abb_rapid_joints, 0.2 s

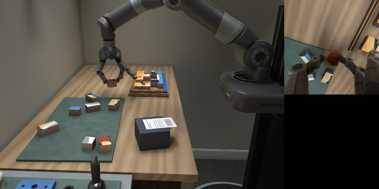R joints -4 50 -37 76 7 76 105, 680 -213 109, -2 -3 -100, -95 -32 3, 42, tips 0 -35 176, 30 116 164, 0 31 178, -30 118 163. Torso joints 765. Base. Camera 457 1046 527, 5 -93 -37, -100 -5 0
MoveAbsJ [-3.8,50.0,-36.7,75.5,6.6,75.9,105.1], vmax, fine, tool0;
g_MoveTo 42.3;
Set_thumb [0.0,-34.6,175.6];
Set_index [30.3,116.2,164.3];
Set_middle [0.0,31.0,178.2];
Set_ring [-30.3,117.6,163.3];
Set_torso [764.7];
Set_base [0.0,0.0,0.0];

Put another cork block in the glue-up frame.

MoveAbsJ [0.4,47.6,-36.8,80.2,7.0,74.4,104.9], vmax, fine, tool0;
g_MoveTo 27.1;
Set_thumb [0.0,-32.8,175.1];
Set_index [30.3,119.9,161.1];
Set_middle [0.0,28.5,178.2];
Set_ring [-30.3,119.5,162.3];
